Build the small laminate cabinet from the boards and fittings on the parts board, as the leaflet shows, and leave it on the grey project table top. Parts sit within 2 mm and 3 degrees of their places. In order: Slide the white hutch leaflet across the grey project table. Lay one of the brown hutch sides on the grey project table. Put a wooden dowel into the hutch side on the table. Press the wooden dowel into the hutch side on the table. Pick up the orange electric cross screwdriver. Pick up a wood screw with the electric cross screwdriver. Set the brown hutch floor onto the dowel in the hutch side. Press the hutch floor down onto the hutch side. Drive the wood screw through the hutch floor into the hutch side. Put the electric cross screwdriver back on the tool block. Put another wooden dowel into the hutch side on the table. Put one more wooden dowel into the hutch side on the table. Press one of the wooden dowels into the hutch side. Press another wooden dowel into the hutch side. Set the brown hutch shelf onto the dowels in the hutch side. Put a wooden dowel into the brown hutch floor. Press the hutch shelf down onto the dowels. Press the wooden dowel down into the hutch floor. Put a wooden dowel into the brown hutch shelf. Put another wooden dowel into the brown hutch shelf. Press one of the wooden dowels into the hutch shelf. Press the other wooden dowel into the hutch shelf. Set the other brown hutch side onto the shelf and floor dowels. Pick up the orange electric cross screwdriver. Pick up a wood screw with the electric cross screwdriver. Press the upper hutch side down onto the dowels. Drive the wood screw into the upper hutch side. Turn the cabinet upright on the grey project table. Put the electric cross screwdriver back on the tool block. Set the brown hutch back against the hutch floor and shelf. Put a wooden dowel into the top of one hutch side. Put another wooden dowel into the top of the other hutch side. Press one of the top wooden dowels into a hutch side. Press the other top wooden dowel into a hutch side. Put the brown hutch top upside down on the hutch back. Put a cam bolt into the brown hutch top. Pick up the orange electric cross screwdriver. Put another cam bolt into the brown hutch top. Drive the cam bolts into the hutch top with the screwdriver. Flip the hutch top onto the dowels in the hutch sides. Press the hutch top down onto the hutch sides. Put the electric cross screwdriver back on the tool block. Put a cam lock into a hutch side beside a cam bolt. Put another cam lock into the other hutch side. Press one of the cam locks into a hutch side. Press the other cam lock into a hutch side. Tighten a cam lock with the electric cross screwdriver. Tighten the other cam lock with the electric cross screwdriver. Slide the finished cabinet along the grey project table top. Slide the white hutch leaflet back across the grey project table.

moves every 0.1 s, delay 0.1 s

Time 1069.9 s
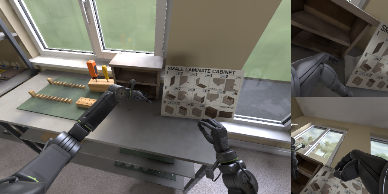C542 R557602323463528589504405532002t513531605i518546606m503545605r489546602l477547591e569627206 L506619378587548489510461409081t513510603i520411604m505410605r492466556l482467550e430604299 E512542

L515504507t500488501i500507501m500508500
L521506510t500485501i500512501m500512500
L522506511t500487500i500513500m500512500
L523506510t500488500i500512500m500512500
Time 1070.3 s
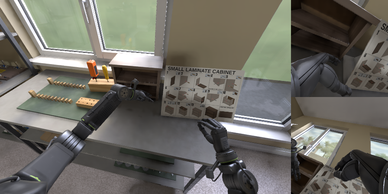C542 R557602323463529589504405532002t513531605i518546606m503545605r489546602l477547591e569627205 L510620380587548489510461409068t513499605i520419605m505418605r492466556l482467550e434604300 E512542

L523506510t500493500i500512500m500512500
L522506508t500496500i500501500m500505500
L520506507t501483497i499506499m500505499r500500499l500500499
L519507504t500499500i500503500m500502500l501500500
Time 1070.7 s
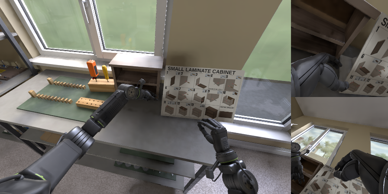C542 R557602323463529589504405532002t513531605i518546606m503545605r489546602l477547591e569627205 L518622384587548488510461409044t513488605i520432605m505432605r492466556l482467550e442603303 E512542

L518508501t499500500i500505500m500504500
L517509499t501484496i499509499m500510498r500500499l500500499
L517509497t500501500i500501500m500501500r500500501l500501500
L516508497m500499501r500500501
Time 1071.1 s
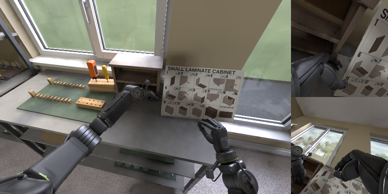C542 R557602323463528589504405532002t513531605i518546606m503545605r489546602l477547591e569627205 L524625385587548489510461409030t513480604i520438605m505437604r492466555l482467550e447602304 E512542

L516508497l500500501
L516508497
L516508497
hold
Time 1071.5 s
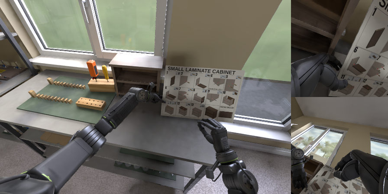C542 R557602323463528589504405532002t513531605i518546606m503545605r489546602l477547591e569627205 L529628384587548489510461409035t513484604i520436605m505436605r492466556l482467550e452602304 E512542

L506502498
hold
hold
hold
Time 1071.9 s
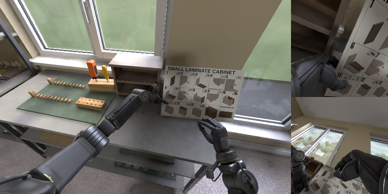C542 R557602323463528589504405532002t513531605i518546606m503545605r489546602l477547591e569627205 L532630384587548489510461409035t513484604i520436605m505436605r492466556l482467551e454602304 E512542

Lt500498500i500502500m500503500
Lt500495500i500505500m500505500
Lm500505500
Lt500496500i500505500m500505500
Lt500497500i500505500m500505500
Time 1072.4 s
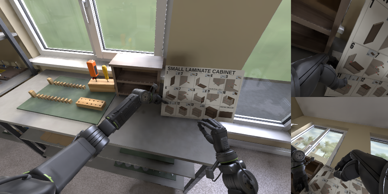C542 R557602323463528589504405532002t513531605i518546606m503545605r489546602l477547591e569627205 L532630384587548489510461409026t513480604i520441605m505441605r492466556l482467551e454602304 E512542

Lt500497500i500505500m500505500
Lt500497500i500505500m500505500
Lt500497500i500505500m500505500
Lt500497500i500505500m500505500
